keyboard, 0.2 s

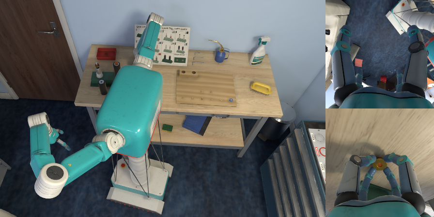R -132 1533 1367, 0 100 0, -25 0 -97, 26, tips 0 -19 123, 20 0 123, 0 20 123, -20 0 123. L -488 1160 570, -1 100 -1, 25 1 97, 126, tips 0 73 123, 73 0 123, 0 -73 123, -73 0 123. Base. Camera 1552, 2 83 56, 100 -3 0

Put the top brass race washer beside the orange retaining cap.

R> f1 x3 middle 0 1 1
